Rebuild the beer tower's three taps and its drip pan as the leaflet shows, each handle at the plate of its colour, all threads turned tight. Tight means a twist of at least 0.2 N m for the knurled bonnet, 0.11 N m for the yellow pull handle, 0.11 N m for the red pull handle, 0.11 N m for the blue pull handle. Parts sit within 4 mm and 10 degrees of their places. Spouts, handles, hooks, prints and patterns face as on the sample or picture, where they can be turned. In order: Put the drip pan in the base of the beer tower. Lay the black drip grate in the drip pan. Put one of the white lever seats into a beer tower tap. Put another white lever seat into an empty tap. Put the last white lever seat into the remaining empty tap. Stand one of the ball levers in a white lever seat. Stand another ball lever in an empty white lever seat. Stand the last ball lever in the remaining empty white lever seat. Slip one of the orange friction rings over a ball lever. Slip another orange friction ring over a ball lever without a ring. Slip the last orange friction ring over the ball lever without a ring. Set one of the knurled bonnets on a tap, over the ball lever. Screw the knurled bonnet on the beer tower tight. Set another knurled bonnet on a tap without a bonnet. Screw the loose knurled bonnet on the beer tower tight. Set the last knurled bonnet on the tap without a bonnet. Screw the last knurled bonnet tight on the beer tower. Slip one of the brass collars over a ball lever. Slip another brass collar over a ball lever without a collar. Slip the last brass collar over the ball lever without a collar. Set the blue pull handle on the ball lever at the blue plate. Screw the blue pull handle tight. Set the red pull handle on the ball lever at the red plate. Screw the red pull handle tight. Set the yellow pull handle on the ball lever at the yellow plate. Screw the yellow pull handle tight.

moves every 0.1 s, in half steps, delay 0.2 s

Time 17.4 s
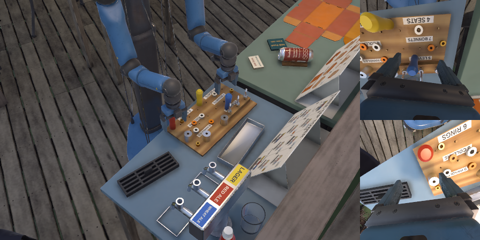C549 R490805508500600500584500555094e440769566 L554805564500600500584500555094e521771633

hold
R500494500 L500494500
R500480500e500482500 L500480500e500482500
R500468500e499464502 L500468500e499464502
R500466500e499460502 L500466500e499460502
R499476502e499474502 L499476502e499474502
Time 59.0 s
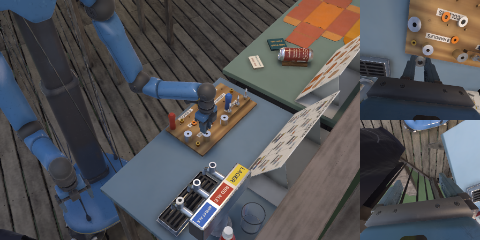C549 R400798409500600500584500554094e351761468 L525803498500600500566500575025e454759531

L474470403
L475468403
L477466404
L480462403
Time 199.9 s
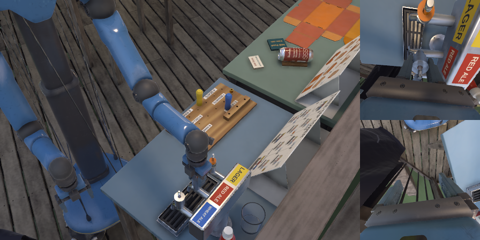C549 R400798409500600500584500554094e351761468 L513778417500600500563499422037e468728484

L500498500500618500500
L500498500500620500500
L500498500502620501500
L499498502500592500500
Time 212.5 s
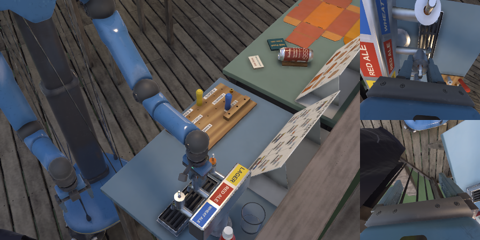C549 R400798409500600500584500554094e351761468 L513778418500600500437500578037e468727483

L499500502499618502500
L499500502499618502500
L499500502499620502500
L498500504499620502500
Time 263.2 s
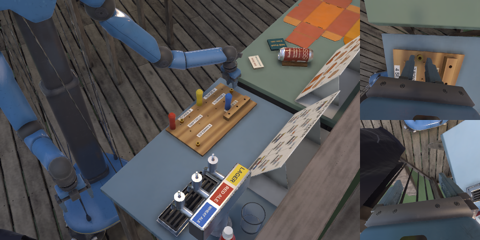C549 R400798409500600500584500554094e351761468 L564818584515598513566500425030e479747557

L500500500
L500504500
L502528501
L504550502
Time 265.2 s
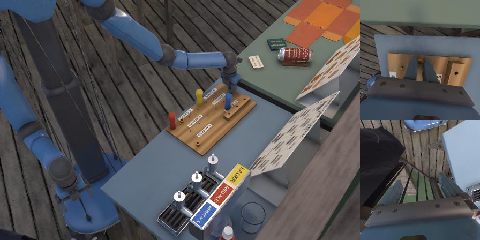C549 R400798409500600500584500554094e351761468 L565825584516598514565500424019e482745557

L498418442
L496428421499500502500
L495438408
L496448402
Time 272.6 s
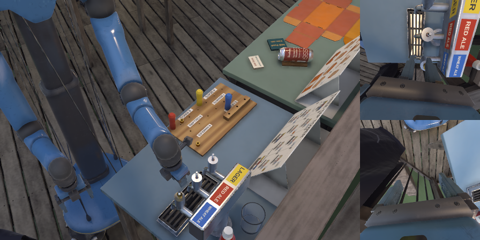C549 R400798409500600500584500554094e351761468 L498763410515598510566498425029e458722474

L500570574483498499500
L502568573481500498500
L506566575481500498500
L510560581484498502500
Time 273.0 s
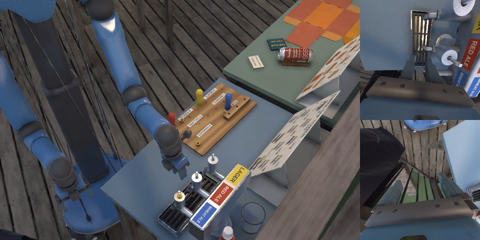C549 R400798409500600500584500554094e351761468 L497779426515599499567489426029e454743492

L512552586489498506500
L515546588494498513500
L521544590499496517500
L524542592503494517500
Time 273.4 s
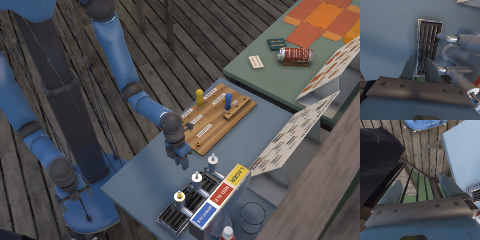C549 R400798409500600500584500554094e351761468 L500791445512599488568483429029e449756512

L526544593505494518500
L527544591504496515500
L528544589502496514500
L529546587501496512500
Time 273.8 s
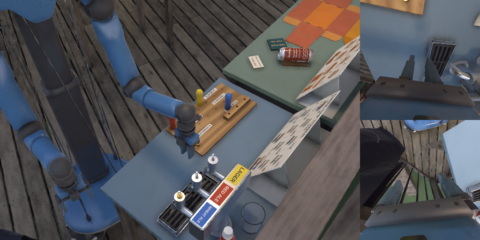C549 R400798409500600500584500554094e351761468 L504800462501599489572492431029e448759523

L530546586501496507500
L530546584500496504500
L527544576498498504500
L520536557
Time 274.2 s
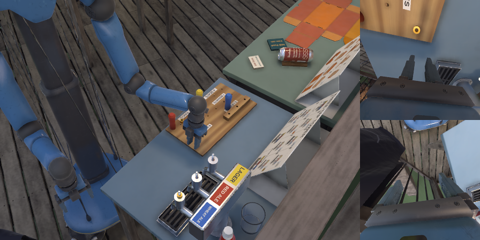C549 R400798409500600500584500554094e351761468 L511810482492599490574499433029e448761530

L512524536
L506512516
hold
L500500500
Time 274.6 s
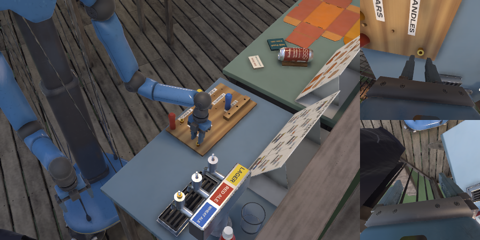C549 R400798409500600500584500554094e351761468 L516818495490599489575500434029e448761534

hold
L500506500
L500532500
L502550501
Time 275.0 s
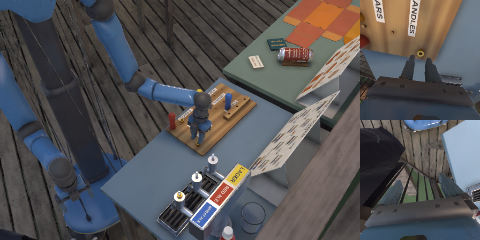C549 R400798409500600500584500554094e351761468 L516819495491599489575500434029e448761534

L500540500
L500522500
L500510500
hold
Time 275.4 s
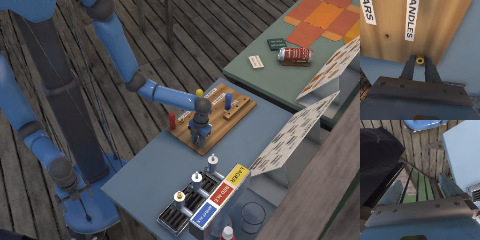C549 R400798409500600500584500554094e351761468 L516827495491599489575500434029e449761534

hold
L499498502500500500486
hold
hold
hold
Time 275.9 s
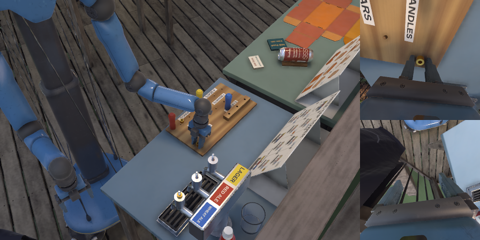C549 R400798409500600500584500554094e351761468 L516828495491599489575500434029e449761534

hold
hold
L500494500500500500496
L500474500
L499450497
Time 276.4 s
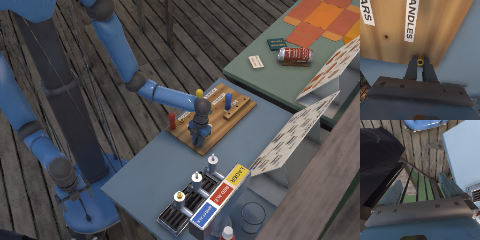C549 R400798409500600500584500554094e351761468 L516828495491599489575500434018e449761534

L494426489
L488408477
L483406460500498500500
L478414442497494501500
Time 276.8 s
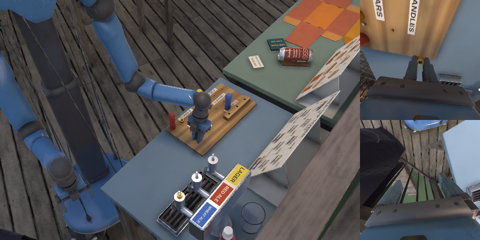C549 R400798409500600500584500554094e351761468 L515815494491599489575499434018e448761534

L475424428494490499500
L477430420487486499500
L479436414481482498500
L489440412476478496500
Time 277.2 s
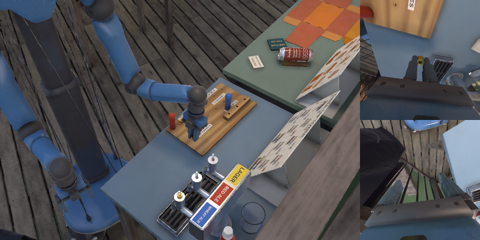C549 R400798409500600500584500554094e351761468 L511799483493599487578498437018e449761530

L498442411473474497500
L506444413477476498500
L518446412487480501500
L527448411498484504500
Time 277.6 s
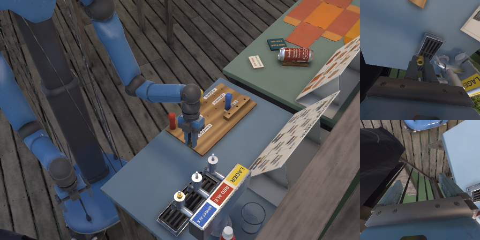C549 R400798409500600500584500554094e351761468 L508784461499595468588485454018e451759526

L530448415513490506500
L526448417523494508500
L518444416525496507500
L508442418524496506500
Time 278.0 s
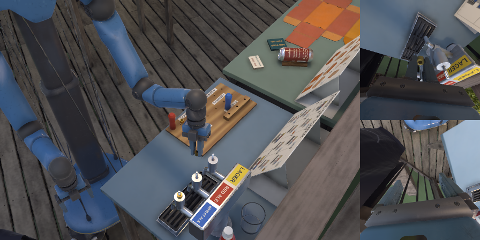C549 R400798409500600500584500554094e351761468 L514772442499596471592489463018e461752512

L495442419515496505500
L483446426508496501500
L480458443504496500500
L481472463
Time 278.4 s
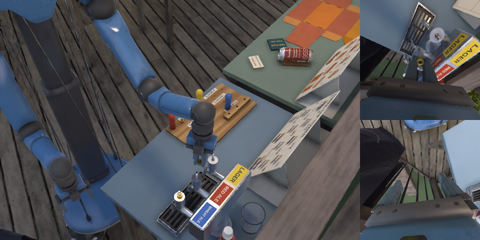C549 R401798409500600500584500554094e351761468 L516762425495599485594499465018e471733491

L492486483
hold
hold
hold
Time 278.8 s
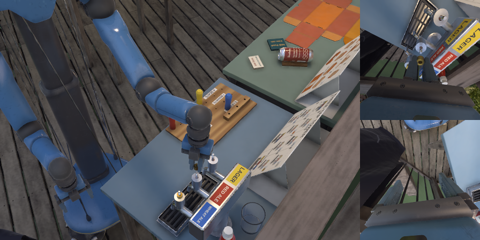C549 R400798409500600500584500554094e351761468 L512755416496599487594500467018e471726484

hold
L497518501
L498534504
L498532504
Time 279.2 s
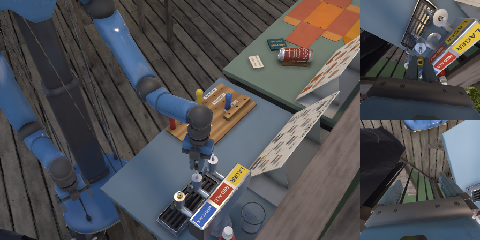C549 R400798409500600500584500554094e351761468 L512755416496599487594500467018e471726484

L502518501
L500516500
L499516502
L499522502
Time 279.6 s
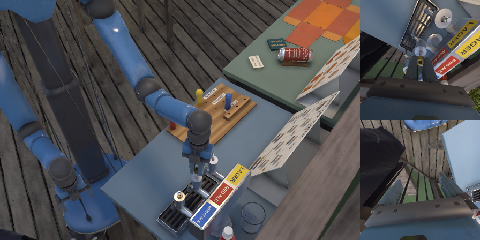C549 R400798409500600500584500554094e351761468 L512762417496599487594500467018e470728485

L500526500
L500526500
L500524500
L500522500
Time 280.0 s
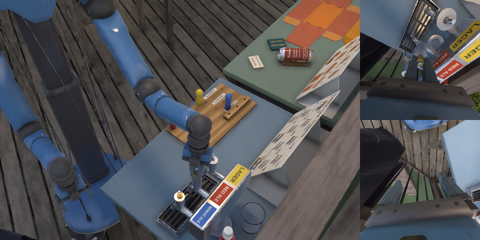C549 R400798409500600500584500554094e351761468 L512766417496599487594500467018e469730486

L500514500
hold
hold
hold
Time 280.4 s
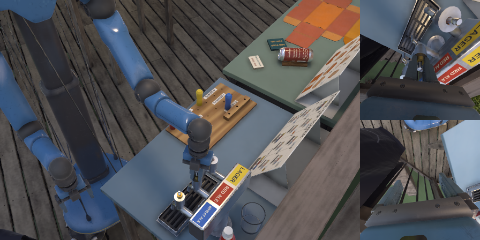C549 R400798409500600500584500554094e351761468 L512771417496599487594500467018e469731487

L500500500500498500512
hold
hold
hold
hold
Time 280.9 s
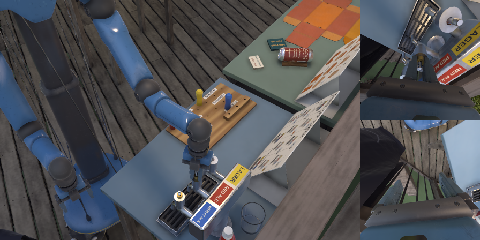C549 R400798409500600500584500554094e351761468 L512771417496599487595500468018e469731487

hold
L499496502
L499486502
L500474500
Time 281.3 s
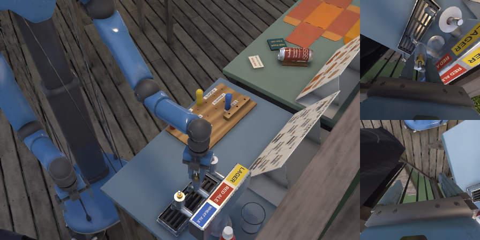C549 R400798409500600500584500554094e351761468 L512771417496599487595500468030e469731487

L500464500
L498464504
L500478511
L500498524499500502500
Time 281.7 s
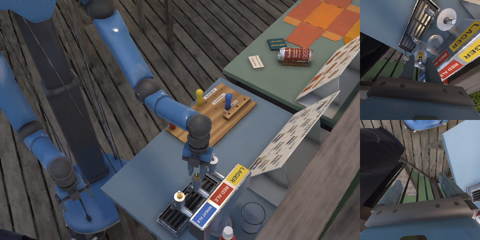C549 R400798409500600500584500554094e351761468 L512766417496599487595500468030e469730486

L501520542
L500534559497500501500
L501546575496498500500
L503552587495498502500
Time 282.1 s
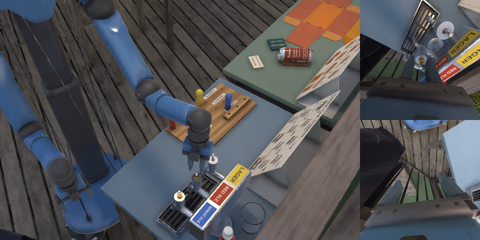C549 R400798409500600500584500554094e351761468 L512765422495599486595500468030e469733490

L505554592495498502500
L505552592495496502500
L505550592495496502500
L507546593494496504500
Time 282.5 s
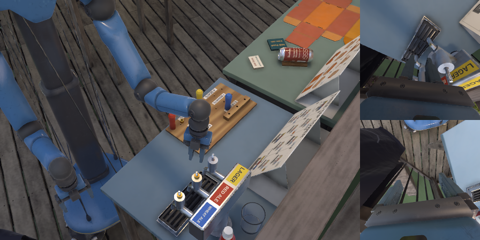C549 R400798409500600500584500554094e351761468 L513777443495598482595499469030e464746505

L508544594492496503500
L509542596492496503500
L509542596493496501500
L508540595493496501500
